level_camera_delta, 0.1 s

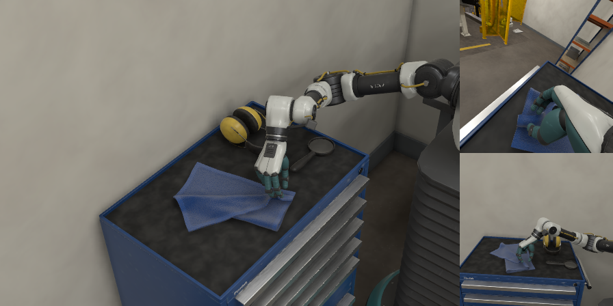R 77 1287 1319, 20 97 -13, -50 -1 -86, 25, tips 15 27 124, 24 66 125, 6 67 125, -10 40 66, -22 39 58. Camera 1345, -3 66 75, 100 5 0

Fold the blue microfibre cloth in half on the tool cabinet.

R464473490501490515501t500500500i500500500m500499500r500500500l500500500
